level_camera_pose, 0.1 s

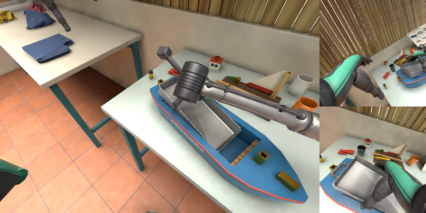R 80 359 355, -23 93 30, 79 0 61, 96, tips 15 -19 120, 22 112 120, 4 111 123, -12 111 119, -28 105 101. L -235 125 483, 55 83 4, -72 50 -49, 96, tips 15 12 123, 21 -106 124, 4 -106 125, -13 -107 122, -28 -104 102. Base. Head 18 40. Camera 466, -4 75 66, 100 5 0
R520590339477593530579500561096t500500500i500500500m500500500r500500500l500500500 L441531371555583504428550451096t500500500i500500500m500500500r500500500l500500500 B500500500 E500500

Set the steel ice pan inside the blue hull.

R520591339478593530579499561096t496523504i501479506m500486502r499489503l500499500
